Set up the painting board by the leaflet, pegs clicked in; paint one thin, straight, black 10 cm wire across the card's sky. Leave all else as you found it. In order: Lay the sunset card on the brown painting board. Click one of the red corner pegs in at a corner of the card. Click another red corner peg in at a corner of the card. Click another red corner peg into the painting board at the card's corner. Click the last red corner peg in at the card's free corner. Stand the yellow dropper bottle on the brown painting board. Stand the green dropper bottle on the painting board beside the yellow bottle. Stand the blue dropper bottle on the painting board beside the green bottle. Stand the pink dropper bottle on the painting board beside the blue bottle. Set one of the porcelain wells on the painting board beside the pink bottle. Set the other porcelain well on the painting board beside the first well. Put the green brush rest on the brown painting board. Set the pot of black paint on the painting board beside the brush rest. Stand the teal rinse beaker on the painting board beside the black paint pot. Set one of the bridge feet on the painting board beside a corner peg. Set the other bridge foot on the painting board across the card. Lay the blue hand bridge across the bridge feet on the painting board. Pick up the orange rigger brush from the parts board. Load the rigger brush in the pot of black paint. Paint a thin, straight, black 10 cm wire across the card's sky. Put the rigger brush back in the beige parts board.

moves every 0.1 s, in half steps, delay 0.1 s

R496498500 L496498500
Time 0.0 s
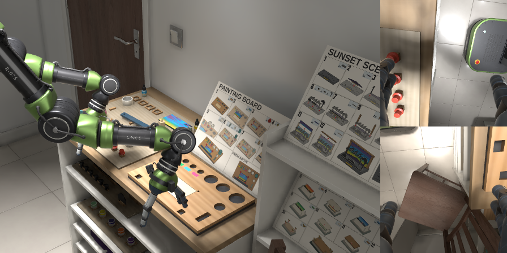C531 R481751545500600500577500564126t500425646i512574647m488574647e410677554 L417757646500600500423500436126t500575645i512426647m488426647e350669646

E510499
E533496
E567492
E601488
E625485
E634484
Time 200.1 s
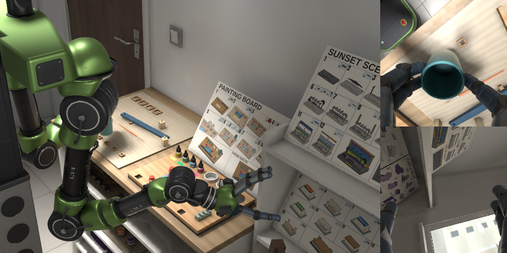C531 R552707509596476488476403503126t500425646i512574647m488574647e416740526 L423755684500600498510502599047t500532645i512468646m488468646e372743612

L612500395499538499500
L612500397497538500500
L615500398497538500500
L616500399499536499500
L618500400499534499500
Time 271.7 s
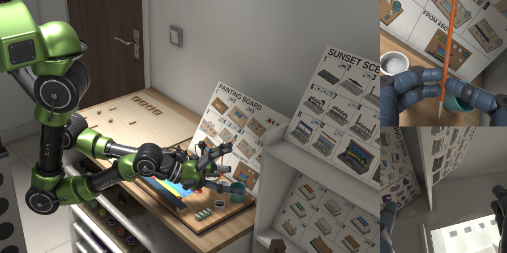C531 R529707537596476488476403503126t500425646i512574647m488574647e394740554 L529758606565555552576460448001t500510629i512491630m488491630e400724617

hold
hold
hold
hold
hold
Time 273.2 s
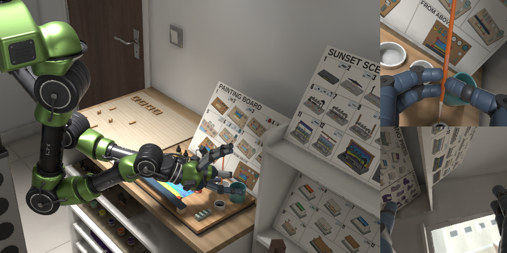C531 R530707536596476488476403503126t500425646i512574647m488574647e394740554 L530762601565555552576460448001t500510629i512491630m488491630e402721613

L495520480
L495516486
L495510489
L496504493
hold
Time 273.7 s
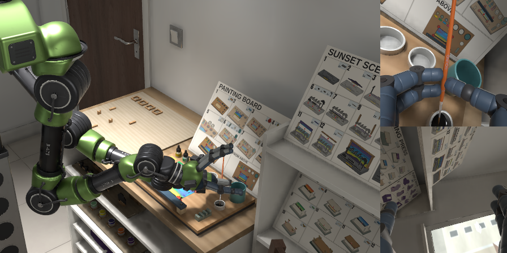C531 R530707536596476488476403503126t500425646i512574647m488574647e394740554 L530766598565555552576460448001t500510629i512491630m488491630e404720611

hold
hold
L498494504
L498492507
L500484514
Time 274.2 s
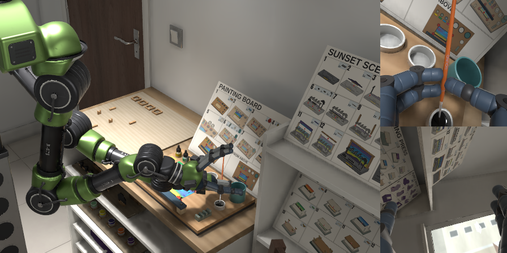C531 R530707536596476488476403503126t500425646i512574647m488574647e394740554 L530766597565555552576460448001t500510629i512491630m488491630e404720612

L499478520
L501468527
L499462531
L489462529500492503500
L478464523498482507500
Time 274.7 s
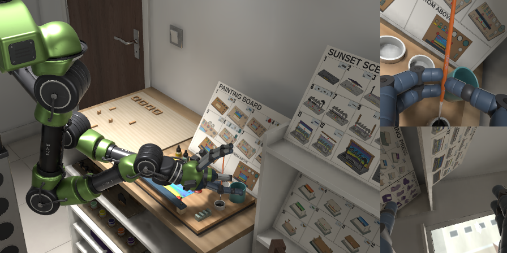C531 R530707536596476488476403503126t500425646i512574647m488574647e394740554 L530761602565555552576460448001t500510629i512491630m488491630e401722615

L457472521494466514500
L436480522491454520500
L420486529488442525500
L411492531485436528500
L407494532482432528500
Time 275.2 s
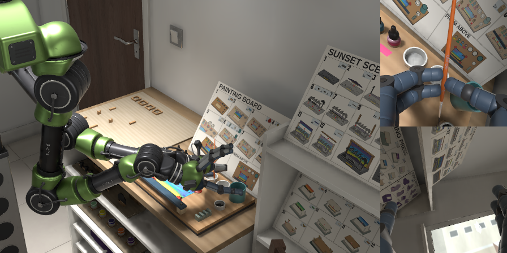C531 R530707536596476488476403503126t500425646i512574647m488574647e394740554 L520757607543564563590467472001t500510629i512491630m488491630e401722612

L406496534479430528500
L406498534477430525500
L407502535477430522500
L408508537475430520500
L411518537474432519500
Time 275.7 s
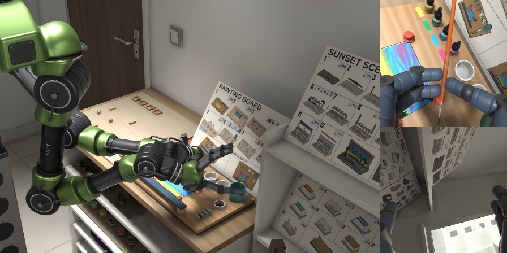C531 R530707536596476488476403503126t500425646i512574647m488574647e394740554 L501758614501578563597483519001t500510629i512491630m488491630e405719611

L421532533473434515500
L434544529474438513500
L456550520480452508500
L476546512487468507500
L489530505
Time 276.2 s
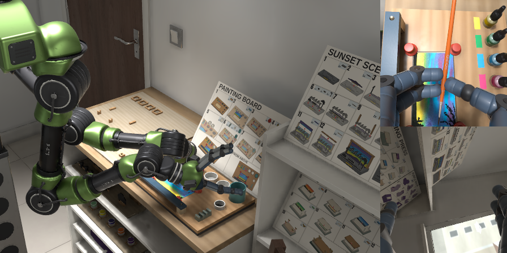C531 R530707536596476488476403503126t500425646i512574647m488574647e394740554 L487765619472586543582498558001t500510629i512491630m488491630e408718615

L494516503496492501500
hold
hold
L497498500
hold
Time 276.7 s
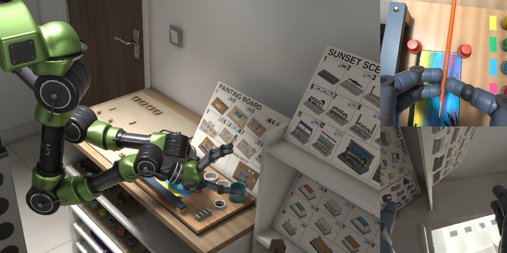C531 R530707536596476488476403503126t500425646i512574647m488574647e394740554 L486768619469587539578500562001t500510629i512491630m488491630e408717615

L499500499
L499506499
L499512499501500499500
L497512500
L497510500
hold
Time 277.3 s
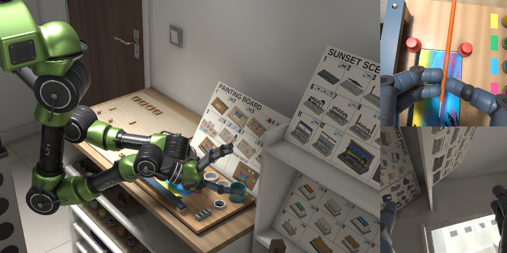C531 R530707536596476488476403503126t500425646i512574647m488574647e394740554 L487770619469587539578500562001t500510629i512491630m488491630e409717615

hold
L497500500
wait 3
L497500500
hold
hold
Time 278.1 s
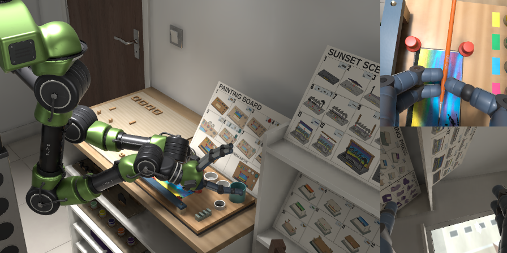C531 R530707536596476488476403503126t500425646i512574647m488574647e394740554 L487771619469587540578499562001t500510629i512491630m488491630e408717615

hold
hold
L499500501
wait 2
Lt500497499i500505497m500504498
hold
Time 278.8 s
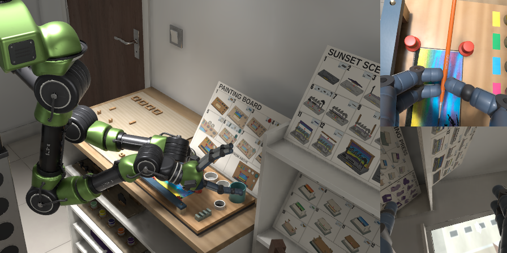C531 R530707536596476488476403503126t500425646i512574647m488574647e394740554 L487771619469587540578499562001t500510629i512491630m488491630e409717615

hold
L497500500
hold
hold
hold
